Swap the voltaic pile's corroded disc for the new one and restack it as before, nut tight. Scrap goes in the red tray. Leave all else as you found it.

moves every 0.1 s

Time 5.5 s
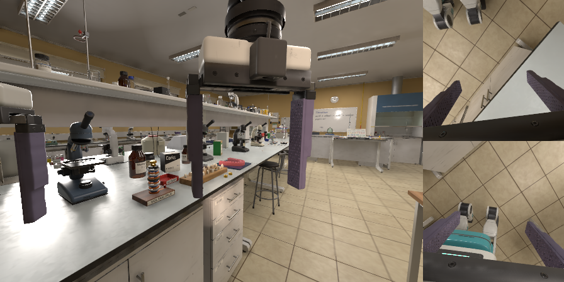C505 R512519303500600500598500520128e570480264 L422530301500600500402500480128e395494238 E488505

hold
R500498500 L500498500
R500494500e500494500 L500494500e500494500
R500488500e500486500 L500488500e499487500
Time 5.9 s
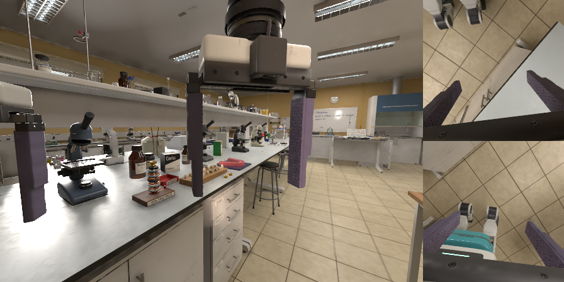C505 R512519303500600500598500520128e570480264 L422529301500600500402500480128e395494238 E488505

R500482500e501481500 L500482500e499481500
R500477500e499479500 L500477500e501478500
R500473500e497479500 L500473500e503477501
R500476500e498480500 L500476500e502478501
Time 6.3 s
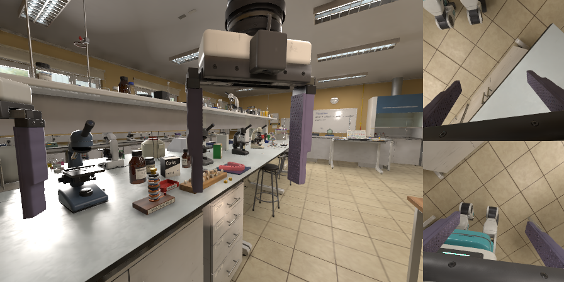C505 R512517303500600500598500520128e569481264 L422528301500600500402500480128e396494238 E488505

R500480500e500480500 L500480500e500480500
R500480500e500480500 L500480500e500480500
R500481500e501480500 L500481500e499480500
R500481500e501480500 L500481500e499480500
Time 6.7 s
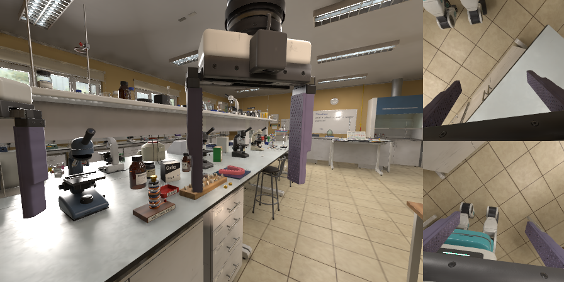C505 R512517303500600500598500520128e569481264 L422528301500600500402500480128e396494238 E488505

R500481500e501480500 L500481500e500480500
R500480500e500480500 L500480500e500480500
R500479500e500480500 L500479500e500480500
R500480500e500480500 L500480500e500480500
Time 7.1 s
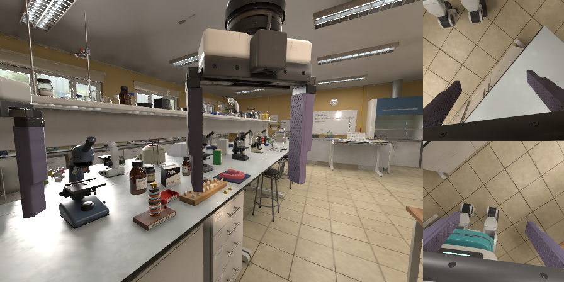C505 R512517303500600500598500520128e569481264 L422528301500600500402500480128e396494238 E488505

R500480500e500480500 L500480500e500480500
R500481500e500480500 L500481500e500480500
R500481500e501480500 L500481500e500480500
R500484500e502480500 L500484500e498481499
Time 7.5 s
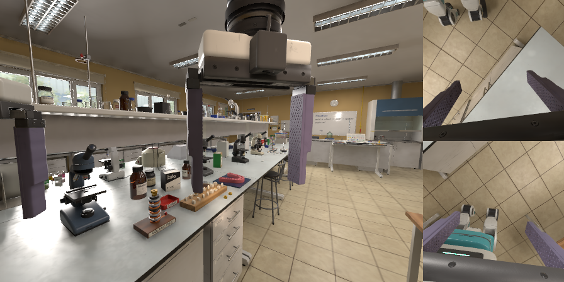C505 R512518303500600500598500520128e569481264 L422528301500600500402500480128e396494238 E488505

R500489500e503483500 L500489500e497485499
R500495500e502491500 Le498493500
hold
hold
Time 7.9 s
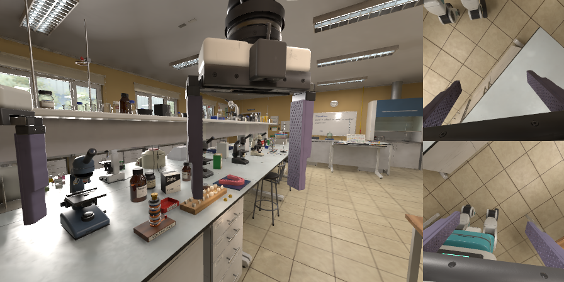C505 R512519303500600500598500520128e570480264 L422530301500600500402500480128e395494238 E488505

hold
hold
L500499500 B501500499
B505500497
B511500493
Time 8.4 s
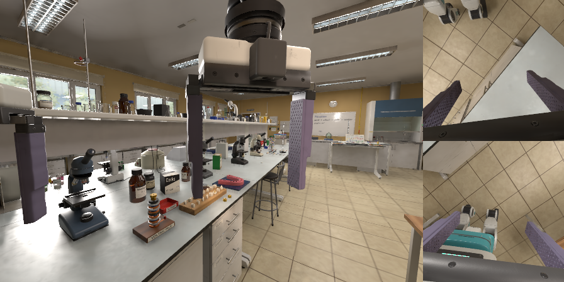C505 R512519303500600500598500520128e570480264 L422530301500600500402500480128e395494238 E488505

B517500488
B524500484
B530499480
B535499477
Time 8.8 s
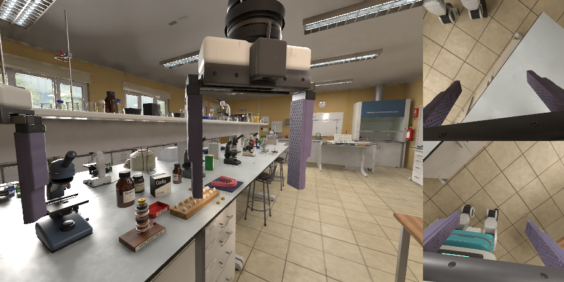C505 R512519303500600500598500520128e570480263 L422530301500600500402500480128e395494235 E488505

R501500501 B539499473
L501500501 B544499470
B549499467
B554498464
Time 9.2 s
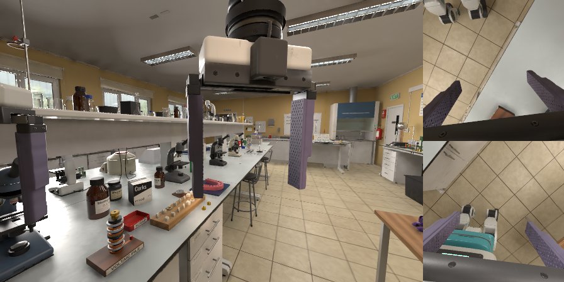C505 R512519303500600500598500520128e570480263 L422530301500600500402500480128e396494234 E488505

B558498461
B561498458
B564497456
B567497455
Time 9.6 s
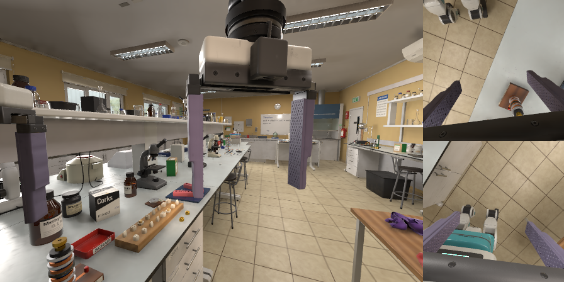C505 R512519303500600500598500520128e570480262 L422530301500600500402500480128e396494233 E488505

B569497454
B570497453
B571497452
R501500500 B572497451
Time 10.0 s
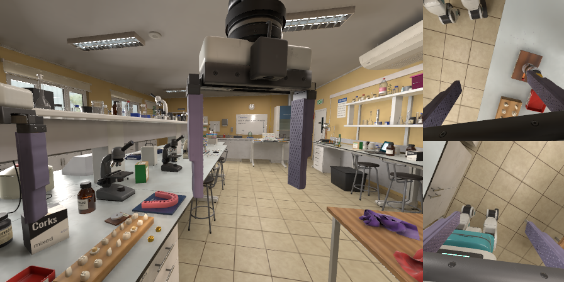C505 R512519303500600500598500520128e570480262 L422530301500600500402500480128e396494232 E488505

B572496451
B572496451
B571497452
B569497453
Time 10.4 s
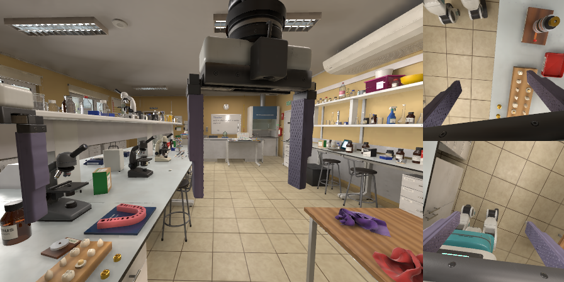C505 R512519303500600500598500520128e570480262 L422530301500600500402500480128e396494232 E488505

B566497455
B564498457
B562498459
B558498461
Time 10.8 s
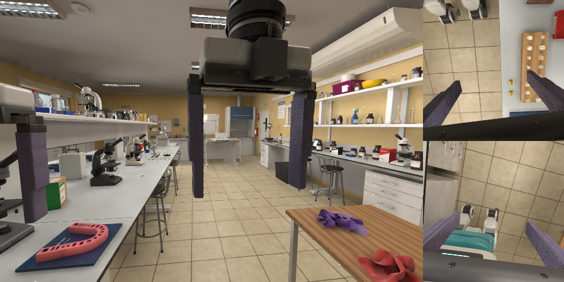C505 R512519303500600500598500520128e570480262 L422530301500600500402500480128e396494233 E488505

B554498463
B550498466
B545499469
B540499472
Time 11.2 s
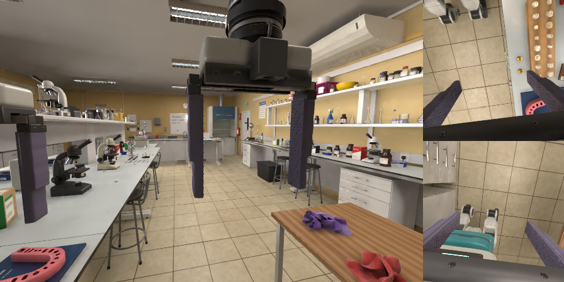C505 R512519303500600500598500520128e570480263 L422530301500600500402500480128e396494235 E488505

B535499476
B530499480
B524500484
R499500499 L499500499 B518500488
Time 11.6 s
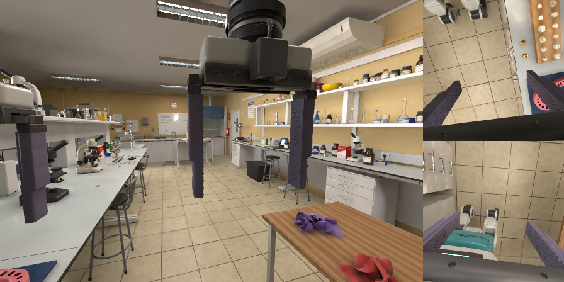C505 R512519303500600500598500520128e570480263 L422530301500600500402500480128e395494236 E488505

B512500492
B506500496
B502500501
B500500506
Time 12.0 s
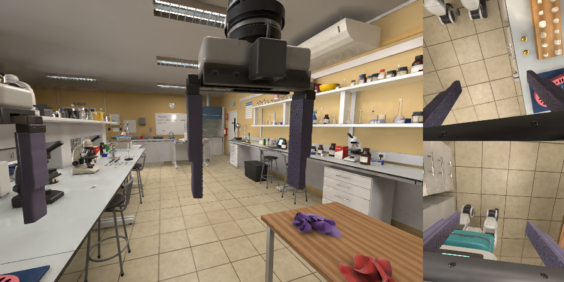C505 R512519303500600500598500520128e570480264 L422530301500600500402500480128e395494238 E488505

L500499499 B500500511
B501500517
B502500523
L499500500 B503500528
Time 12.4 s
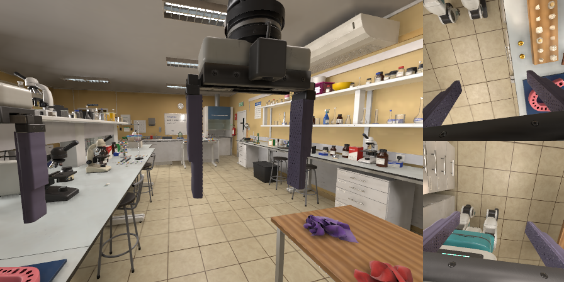C505 R512519303500600500598500520128e570480264 L422530301500600500402500480128e395494239 E488505

B503500533
B503500539
B503500544
R499500500 B504500548
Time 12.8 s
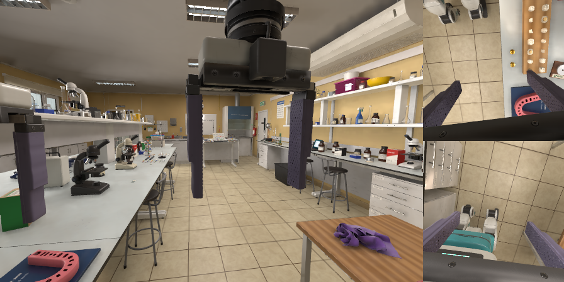C505 R512519303500600500598500520128e571480263 L422530301500600500402500480128e396494240 E488505

B504501553
B504501557
L499501499 B504500561
B505500565
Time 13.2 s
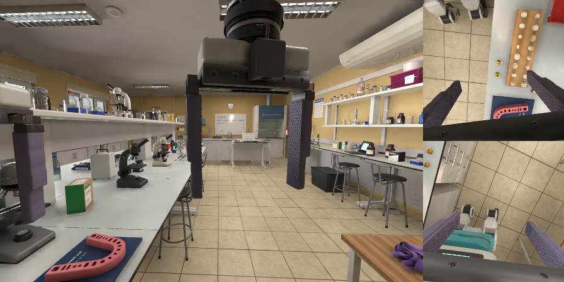C505 R511519303500600500598500520128e571480263 L421530301500600500402500480128e396494240 E488505

B505500569
B506500572
B506500575
B506501577
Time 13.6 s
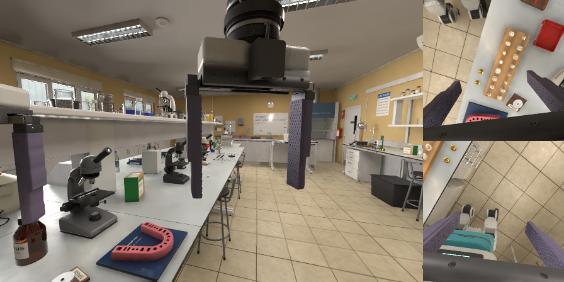C505 R511519303500600500598500520128e571480262 L421530301500600500402500480128e396494240 E488505

B506501579
R499499499 B506501581
B506500582
R500500500 L500499499 B506500583
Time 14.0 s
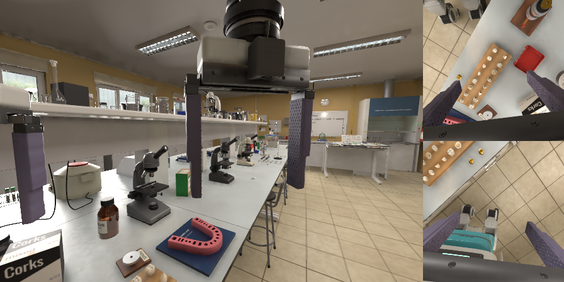C505 R511519303500600500598500520128e571480262 L421530301500600500402500480128e396494241 E488505

B506500584
B506501584
B506501584
B506501584
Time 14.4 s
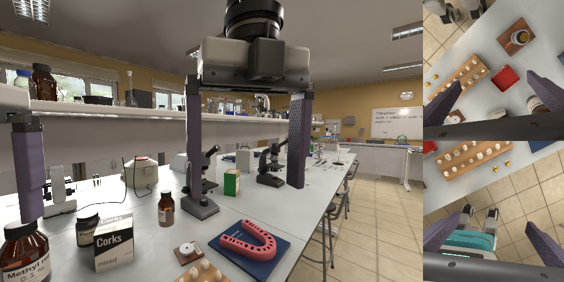C505 R511519303500600500598500520128e571480262 L421530301500600500402500480128e396494241 E488505

L500500500 B506500583
B506500581
B506500579
B506501577
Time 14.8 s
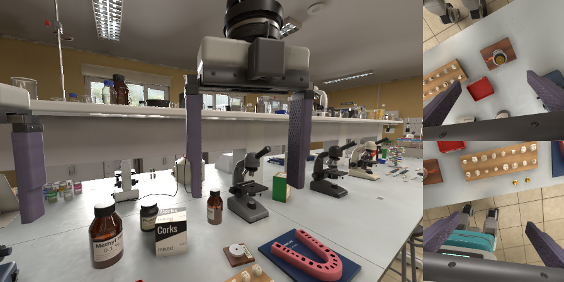C505 R511519303500600500598500520128e571480262 L421530301500600500402500480128e396494240 E488505

B506501575
B505500573
B505500570
B505500566
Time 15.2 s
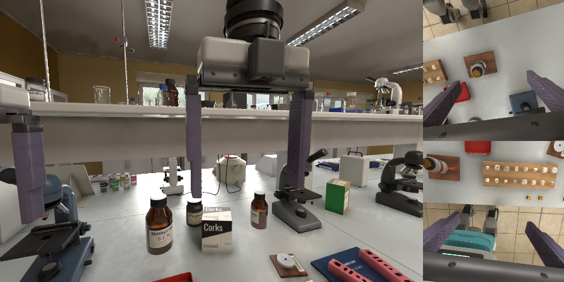C505 R511519303500600500598500520128e571480263 L421530301500600500402500480128e396494240 E488505

B505500562
B504500558
B504501554
L501500500 B504501549
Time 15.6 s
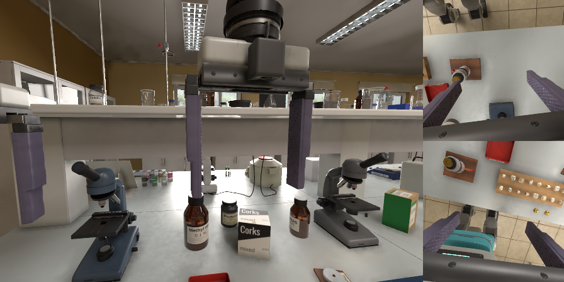C505 R511519303500600500598500520128e571480263 L421530301500600500402500480128e395494240 E488505

B503500545
B503500540
B503500535
B502500529
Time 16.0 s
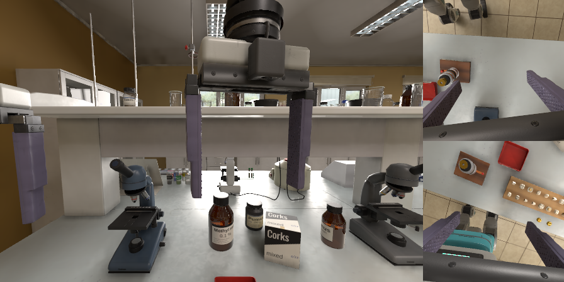C505 R511519303500600500598500520128e570480264 L422530301500600500402500480128e395494239 E488505

R501500500 B501500524
B501500519
B501500513
L501500501 B501500507
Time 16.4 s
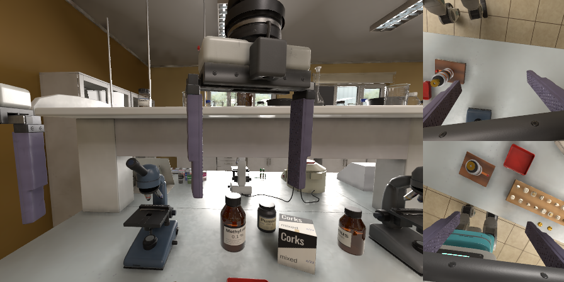C505 R512519303500600500598500520128e570480264 L422530301500600500402500480128e395494238 E488505

hold
hold
hold
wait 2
E497505
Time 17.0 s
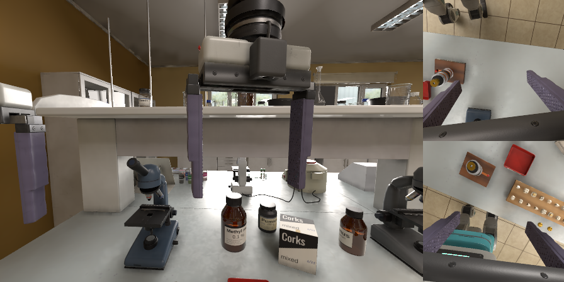C505 R512519303500600500598500520128e570480264 L422530301500600500402500480128e395494238 E488505

E486526
E469558
E452590
E442609
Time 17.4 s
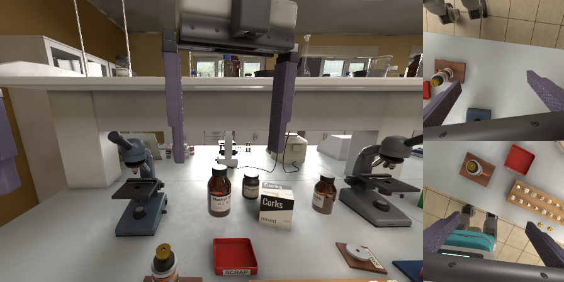C517 R503514304500600500595500530128e566475272 L414525292500600500405500469128e395489227 E482517

E441611
E451593
E468559
hold
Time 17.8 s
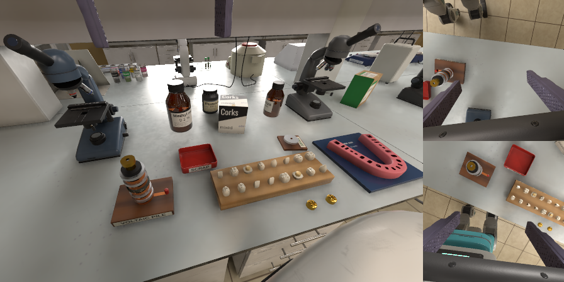C541 R486506306500600500586500551128e554466289 L402516275500600500414500449128e398480206 E469541

hold
hold
hold
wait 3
L499500499
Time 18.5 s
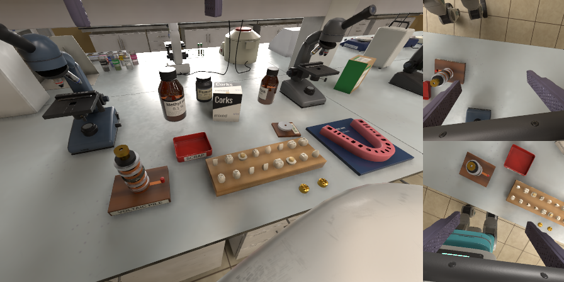C543 R485505306500600500585500553128e553466291 L401515273500600500415500447128e398479205 E468543

L497499497
L495497494501501501500
L492496491502501501500e500498486
L489495487503502501500e501498481
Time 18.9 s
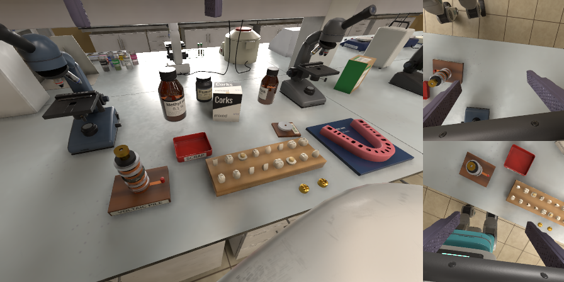C543 R485505306500600500585500553128e553466290 L398514270499600502415500448128e398479201 E468543

L486495483503503501500e500499478
L484495480503503501500e499500475
L483495477504503501500e499502472
L482496474505504500500e499504468
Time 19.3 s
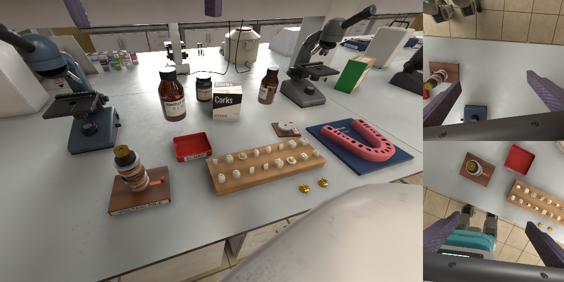C543 R485505306500600500585500553128e553465290 L391512260498600508412502453128e397479190 E468543

L481497472505505500500e499506466
L482500470506507500500e499509464
L483503470506508499500e499513463
L485506470507509499500e498517463
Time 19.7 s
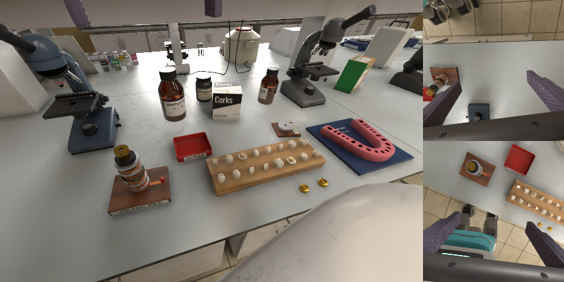C543 R485505306500600500585500553128e553466291 L383513247501598518407508463128e397484174 E468543

L488510471508511499500e498521463
L491514473508513498500e497525465
L494517478508515498500e496529469
L498521483509517498500e495532473
